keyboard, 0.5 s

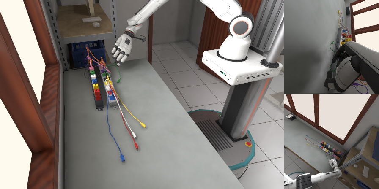R -172 613 1153, -57 82 -3, 5 0 -100, 20, tips 24 38 154, 24 96 156, 9 62 105, -14 57 93, -30 56 84. Base. Camera 651, 0 61 80, 100 0 0

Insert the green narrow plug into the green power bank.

> r24 x1
